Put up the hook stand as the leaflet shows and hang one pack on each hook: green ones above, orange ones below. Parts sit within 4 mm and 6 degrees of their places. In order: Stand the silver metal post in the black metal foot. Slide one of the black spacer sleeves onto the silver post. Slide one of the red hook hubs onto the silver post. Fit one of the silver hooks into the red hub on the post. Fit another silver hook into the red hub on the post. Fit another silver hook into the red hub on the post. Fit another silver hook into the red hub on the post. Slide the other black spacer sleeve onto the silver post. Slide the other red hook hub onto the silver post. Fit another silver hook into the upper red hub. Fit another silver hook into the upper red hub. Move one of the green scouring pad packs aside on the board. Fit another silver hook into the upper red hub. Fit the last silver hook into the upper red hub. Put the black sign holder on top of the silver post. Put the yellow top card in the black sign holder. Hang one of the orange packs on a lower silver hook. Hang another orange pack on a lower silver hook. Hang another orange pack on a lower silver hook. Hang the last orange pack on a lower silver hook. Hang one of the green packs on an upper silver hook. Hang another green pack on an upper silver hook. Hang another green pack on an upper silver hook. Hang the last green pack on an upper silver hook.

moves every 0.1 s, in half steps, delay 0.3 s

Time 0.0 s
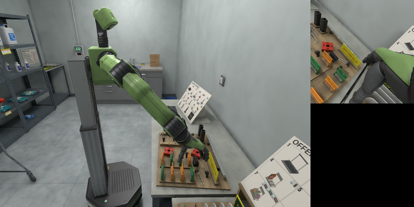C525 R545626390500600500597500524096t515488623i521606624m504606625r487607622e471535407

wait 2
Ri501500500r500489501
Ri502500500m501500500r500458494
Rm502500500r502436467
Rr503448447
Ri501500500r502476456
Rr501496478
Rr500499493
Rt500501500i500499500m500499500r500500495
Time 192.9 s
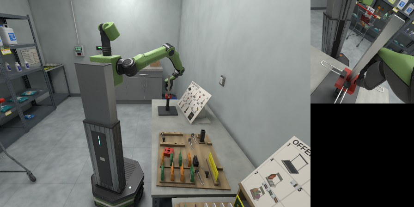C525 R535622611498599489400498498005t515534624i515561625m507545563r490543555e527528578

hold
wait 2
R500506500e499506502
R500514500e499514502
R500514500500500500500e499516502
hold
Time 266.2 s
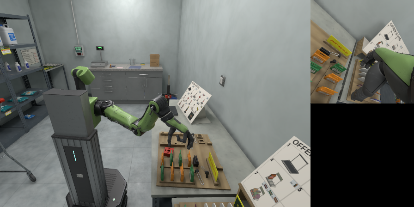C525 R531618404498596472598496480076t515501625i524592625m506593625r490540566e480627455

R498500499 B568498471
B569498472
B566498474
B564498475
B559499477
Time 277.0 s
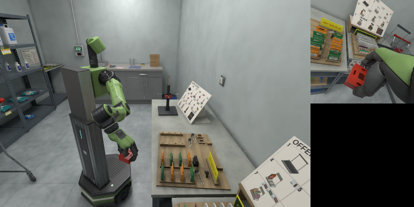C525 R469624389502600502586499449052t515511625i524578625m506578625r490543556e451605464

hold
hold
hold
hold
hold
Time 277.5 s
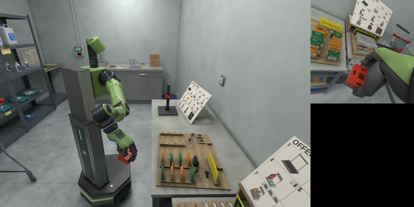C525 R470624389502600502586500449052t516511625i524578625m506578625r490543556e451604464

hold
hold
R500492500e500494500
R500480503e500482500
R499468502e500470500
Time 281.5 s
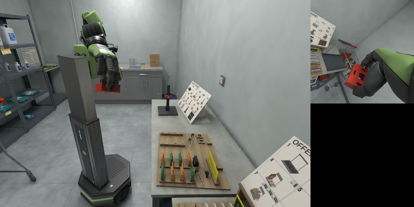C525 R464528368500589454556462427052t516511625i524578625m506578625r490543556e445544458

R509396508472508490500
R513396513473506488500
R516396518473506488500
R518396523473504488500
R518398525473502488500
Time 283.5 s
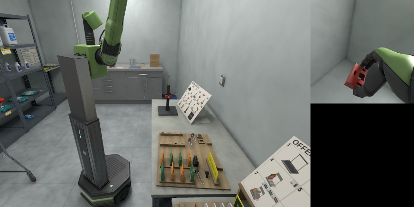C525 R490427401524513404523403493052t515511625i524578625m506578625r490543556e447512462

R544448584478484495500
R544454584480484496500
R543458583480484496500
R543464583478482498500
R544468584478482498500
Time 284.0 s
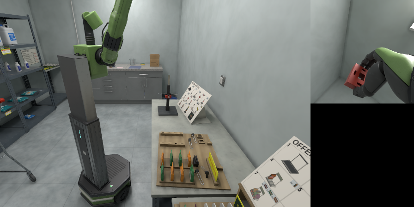C525 R502411423537491408517403516052t515511625i524578625m506578625r490543556e449505466

R545470590480482499500
R544470594482482500500
R544476597482480500500
R544482597480480502500
R544488594482480503500
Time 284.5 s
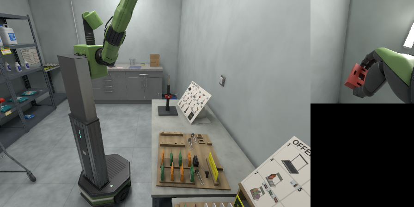C525 R515400446551474418511407536052t515511625i524578625m505578625r490543556e451499470

R543492591483480504500
R543496591483480504500
R542498593483480504500
R541504594484478507500
R542510593484478507500
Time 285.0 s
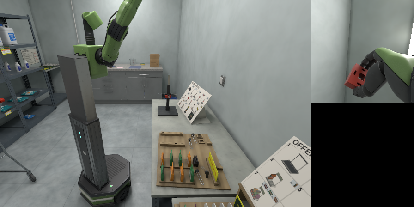C525 R529395474566462436504416554052t515511625i524578625m505578625r490543556e455492476

R543516591485480508500
R541520592485480508500
R539524593484478510500
R537528593485478511500
R535534592487480513500
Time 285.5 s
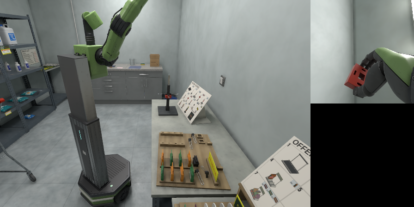C525 R540397498579459454499424565052t515511625i524578625m505578625r490543556e458488481

R535536592487480513500
R534540591486480514500
R532542589486480514500
R530546585487480515500
R524546577488482514500
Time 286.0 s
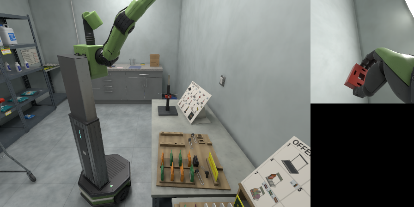C525 R551405524590463475493432573052t515511625i524578625m505578625r490543556e462485486

R513530547492488509500
R506510515
R500500500
R497498497
R497500503500498500500
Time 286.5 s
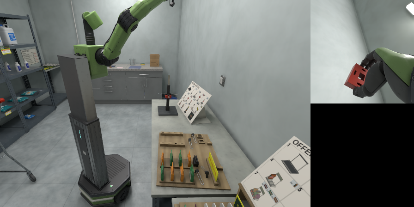C525 R559417545596473493488440579052t515511625i524578625m505578626r490543556e465483492

R505514522496494505500
R512532544495490509500
R517548561493488512500
R519558571489484517500
R521562575487482518500
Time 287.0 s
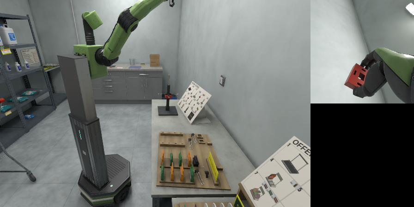C525 R559418546597475496488440579052t515511625i524578625m505578626r490543556e465482492

R519564574489484519500
R517568569488484521500
R514572567488484521500
R513576563489484522500
R511580561489484522500
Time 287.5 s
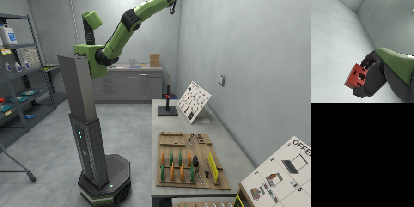C525 R565434565599490511485446583052t515511625i524578625m505578626r490543556e469481498

R507584560488486524500
R504584558489486525500
R502584554489486525500
R501584548489486525500
R500586544489488525500
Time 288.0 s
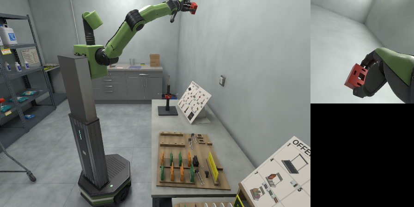C525 R568456583596512525484451586052t515511625i524578625m505578626r490543556e474481504

R495586543488488527500
R492588540488488527500
R491588539488490527500
R488590537488492529500
R486592532488492529500
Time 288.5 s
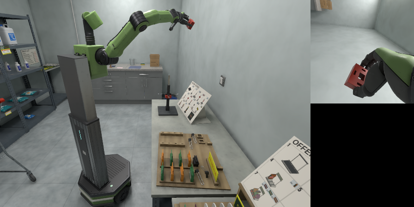C525 R568481596586538534484456589052t515511625i524578625m505578626r490543556e478482510

R481592529487492531500
R479592525486492530500
R478592520486494530500
R475594518487494531500
R472594515486496532500
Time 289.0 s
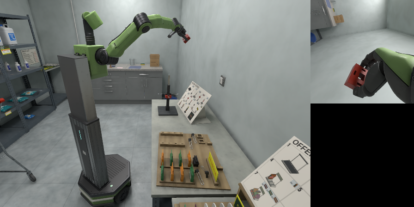C525 R565507606570563535488463592052t515511625i524578625m505578626r490543556e483484517

R471594510486496532500
R468594507484496531500
R466592503484498531500
R463590500484498531500
R461588496483498533500
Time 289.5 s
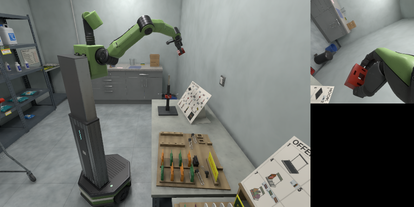C525 R557534610547584528493472596052t515511625i524578625m505578626r490543556e487487524

R460582492483500533500t503531494m500485496
R458576491484500531500
R457576490483502530500
R458572485483502530500
R466554487485502524500
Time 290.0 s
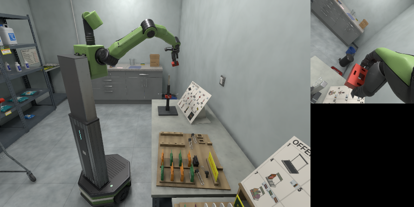C525 R546559609519597515498486599052t515511625i524578625m505578626r490543556e491491531

R476536491490502515500
R488516495494500508500
R494504498497500503500
hold
hold
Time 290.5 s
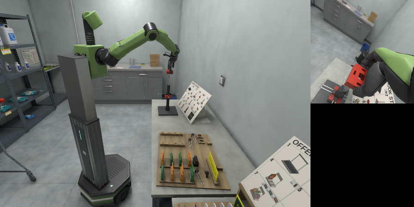C525 R536576606495600501501499600052t515511625i524578625m506578625r490543556e494495535

R503502500501500498500
R503506500501500496500
R501506498
R500504500
hold
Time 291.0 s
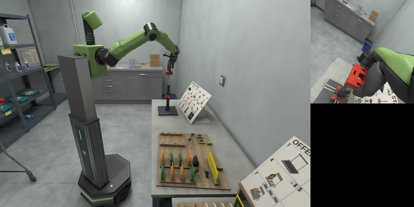C525 R535576605494600500501500600052t515511625i524578625m506578625r490543556e494496536

hold
hold
R500502500
R500510500e500512497
R498516499e500520497
R499512502e500516497
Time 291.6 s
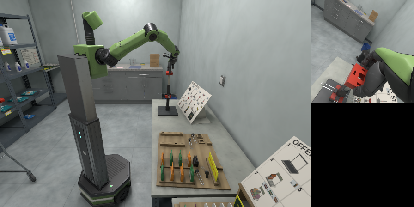C525 R536578605496600501501499600052t515511625i524578625m506578625r490543556e495496536

hold
hold
R498498499
hold
hold
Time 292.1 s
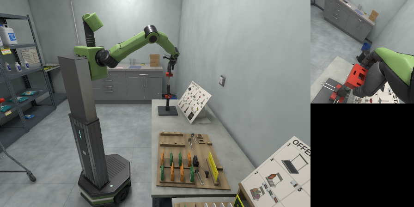C525 R536580605496600501501499600052t515511625i524578625m506578625r490543556e495499536

R500506500
R500518500e501516498
R499532502e501532498
R499546502e500544500
R500554500e500548500
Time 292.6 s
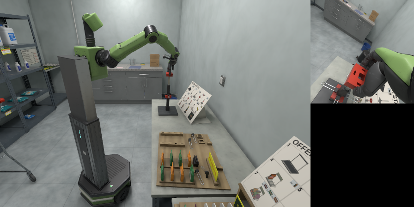C525 R536581605496600501501499600052t515511625i524578625m506578625r490543556e495499536

R500550500e501546498
R500546500e501544498
R499540502e500542500
R499540502e500542500
R500534503e498540499
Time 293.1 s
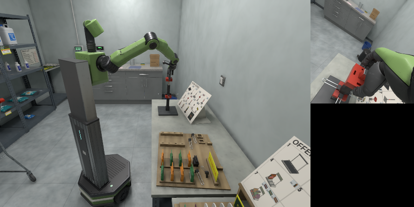C525 R536593605496600500501500600052t515511625i524578625m506578625r490543556e495510536

R502520501e498528499
hold
hold
hold
hold
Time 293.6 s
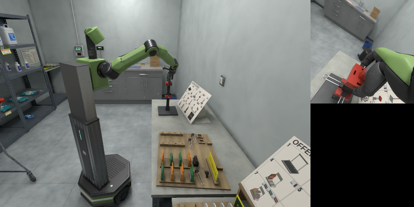C525 R536602605496600501501499600052t515511625i524578625m506578625r490543556e495521536

Rt501523496i499488498m500489497
Rt500508499i500496499m500496499
Rt500499500i500501500m500501500
Rt500498500i500503500m500502500
Rt500497500i500503500m500503500
Rt500497500i500504500m500504500
Rt500493500i500510500m500511500r500498504
Rt500495500m500509500r500499505
Rt500498500r500499505
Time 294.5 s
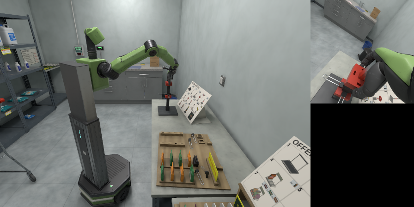C525 R536602605496600501501499600058t515508624i524580625m506580625r490543556e495521536

Rr500499506
hold
hold
hold
R500490500502500501500r500500501
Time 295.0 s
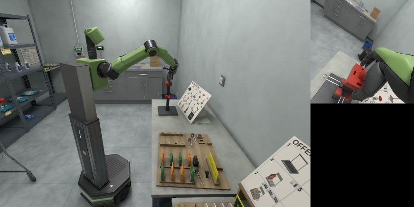C525 R536602605496600501501499600073t515503624i524590625m506590625r490541562e495521536

R500480500502498501500
R500468500500498503500
R500460500502498504500
R502454501
R502454501500498503500
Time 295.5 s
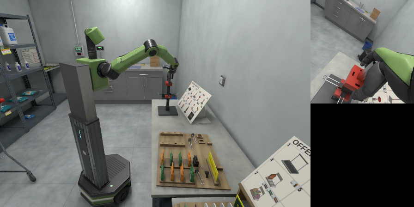C525 R536600605495600501500499600072t515503624i524590625m506590625r490540566e494520535

R503464500
R500476500
R500486500
hold
R500500500500500500500
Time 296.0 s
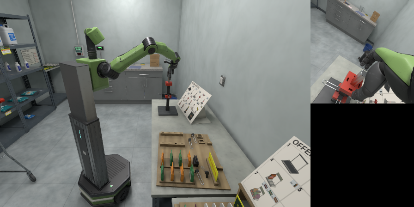C525 R536589605493600502499498600072t515503624i524590625m506590625r490540566e492517535

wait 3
Ri500501500m500499500
Rt500497500i498505500m500487497
Rt500491500i495510500m499466482
Rt500487499i494512499m500459463
Rt500488499i493509499m501468454
Ri496505499
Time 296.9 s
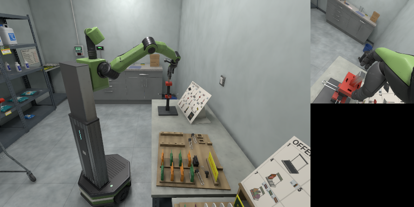C525 R536588605492600502499498600072t515503624i524592625m506587625r490540566e492517535

hold
Ri499501500
Rm500500499
R511502493502504501500t500511501i500492501
R530508480505512504500t500516501i500486501
